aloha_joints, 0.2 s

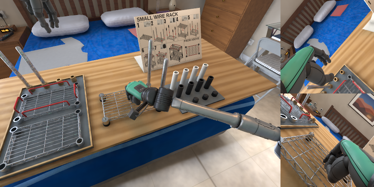R joints 65 28 -82 99 -159 35 -134, 524 99 233, 28 28 -92, 64 66 40, 0, tips 21 44 80, 17 50 125, 6 44 74, -10 40 66, -22 38 60. L joints 129 61 -109 81 86 -69 29, 611 383 508, -1 0 -100, -99 -14 1, 31, tips 14 -24 125, 24 -69 126, 7 -70 126, -10 -40 66, -21 -39 60. Torso joints 233. Base. Head 6 39. Camera 142 8 684, 68 8 -73, 10 -100 -1
[2.260, 1.058, -1.894, 1.411, 1.509, -1.205, 0.505, 0.32, 0.014, -0.024, 0.125, 0.024, -0.069, 0.126, 0.007, -0.070, 0.126, -0.010, -0.040, 0.066, -0.021, -0.039, 0.060, 1.133, 0.489, -1.435, 1.730, -2.771, 0.610, -2.341, 0.00, 0.021, 0.044, 0.080, 0.017, 0.050, 0.125, 0.006, 0.044, 0.074, -0.010, 0.040, 0.066, -0.022, 0.038, 0.060, 0.233, 0.000, 0.000, 0.000, 0.099, 0.684]

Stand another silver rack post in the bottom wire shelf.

[2.263, 1.095, -1.947, 1.358, 1.447, -1.207, 0.588, 0.32, 0.015, -0.024, 0.125, 0.024, -0.069, 0.126, 0.007, -0.070, 0.126, -0.010, -0.041, 0.065, -0.021, -0.039, 0.060, 1.127, 0.478, -1.451, 1.700, -2.765, 0.608, -2.348, 0.00, 0.021, 0.044, 0.081, 0.017, 0.050, 0.124, 0.006, 0.044, 0.075, -0.010, 0.040, 0.066, -0.022, 0.038, 0.060, 0.232, 0.000, 0.000, 0.000, 0.099, 0.683]
